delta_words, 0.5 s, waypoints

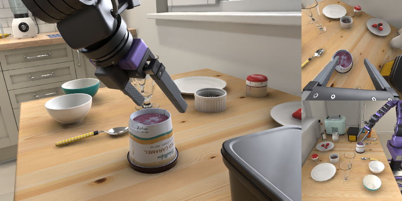R 2 160 433, 41 77 49, 79 -4 -61, 80. Camera 293, -2 34 94, 100 7 0

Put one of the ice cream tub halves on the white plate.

R right 9 down 24 away 6 ccw 2 tipleft 1 close 55
